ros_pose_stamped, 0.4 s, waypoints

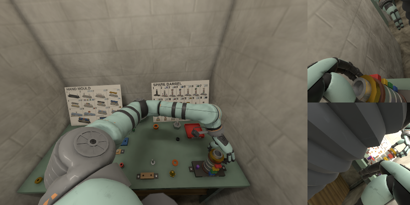R 155 -175 13, 24 27 -93, 51 78 36, 81, tips 13 -10 103, 18 89 104, 3 90 105. L 418 32 162, 0 0 -100, 4 100 0, 49, tips 13 -6 104, 20 -68 105, 6 -68 105. Base. Head 45 36. Camera 91 62 638, 53 57 -63, 70 -71 -5
right_pose: {position: {x: 0.1550, y: -0.1750, z: 0.0125}, orientation: {x: 0.285, y: 0.941, z: 0.168, w: 0.077}}
right_gripper: {position: 0.0806}
right_thumb: {thumb_x: 0.0127, thumb_y: -0.0104, thumb_z: 0.1033}
right_index: {index_x: 0.0178, index_y: 0.0890, index_z: 0.1043}
right_middle: {middle_x: 0.0034, middle_y: 0.0896, middle_z: 0.1053}
left_pose: {position: {x: 0.4180, y: 0.0323, z: 0.1619}, orientation: {x: 0.020, y: 1.000, z: 0.001, w: 0.001}}
left_gripper: {position: 0.0494}
left_thumb: {thumb_x: 0.0134, thumb_y: -0.0061, thumb_z: 0.1044}
left_index: {index_x: 0.0203, index_y: -0.0682, index_z: 0.1050}
left_middle: {middle_x: 0.0056, middle_y: -0.0680, middle_z: 0.1050}
base: {forward: 0.0000, left: 0.0000, turn_left: 0.000}
head: {pan: 0.784, tilt: 0.628}

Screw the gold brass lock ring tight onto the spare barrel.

right_pose: {position: {x: 0.1550, y: -0.1746, z: 0.0126}, orientation: {x: 0.285, y: 0.940, z: 0.169, w: 0.077}}
right_thumb: {thumb_x: 0.0126, thumb_y: -0.0103, thumb_z: 0.1033}
left_pose: {position: {x: 0.4421, y: 0.0024, z: 0.1611}, orientation: {x: 0.021, y: 1.000, z: 0.001, w: 0.001}}
left_gripper: {position: 0.0545}
left_thumb: {thumb_x: 0.0136, thumb_y: -0.0039, thumb_z: 0.1042}
left_index: {index_x: 0.0204, index_y: -0.0722, index_z: 0.1050}
left_middle: {middle_x: 0.0057, middle_y: -0.0720, middle_z: 0.1050}
head: {pan: 0.782, tilt: 0.628}
